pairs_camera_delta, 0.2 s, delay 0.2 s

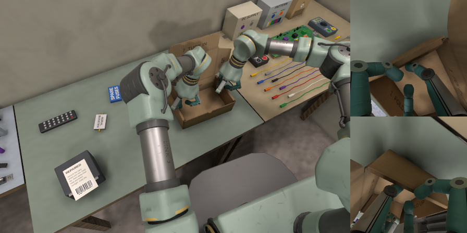R 197 -114 903, -24 59 77, 44 77 -46, 10, tips 0 0 147, 17 10 108, -16 10 108. L 23 -45 862, -20 58 79, -40 -78 48, 10, tips 0 0 147, 17 -9 110, -17 -9 108. Base. Camera 763, 1 -52 -85

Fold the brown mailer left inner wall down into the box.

R: position x=+0 y=+6 z=+8 rotation rx=-0.4 ry=+0.1 rz=+0.3 grip=+4 thumb thumb_x=+0 thumb_y=+0 thumb_z=+0 index index_x=+5 index_y=+2 index_z=+10 middle middle_x=+0 middle_y=+0 middle_z=+0 | L: position x=+1 y=+2 z=+0 rotation rx=-0.5 ry=-18.4 rz=-5.0 grip=-1 thumb thumb_x=+0 thumb_y=+0 thumb_z=+0 index index_x=-1 index_y=+0 index_z=-1 middle middle_x=+0 middle_y=+0 middle_z=+0 | base forward=+0 left=+0 turn_left=+0.0
